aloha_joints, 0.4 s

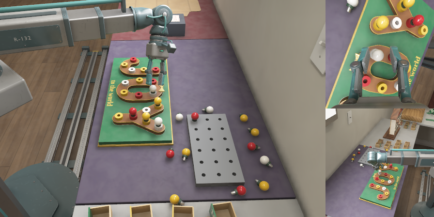R joints 28 87 83 83 -29 -103 76, 499 -358 860, -46 -30 -84, -87 35 35, 39. Torso joints 593. Base. Camera -62 -899 1457, 54 49 -69, 67 -74 0
[0.484, 1.520, 0.083, 0.083, -0.510, -1.799, 1.334, 0.41, 0.593, 0.000, 0.000, 0.000]

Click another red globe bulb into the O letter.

[0.691, 1.583, 0.098, 0.098, -0.271, -1.668, 1.158, 0.41, 0.593, 0.000, 0.000, 0.000]
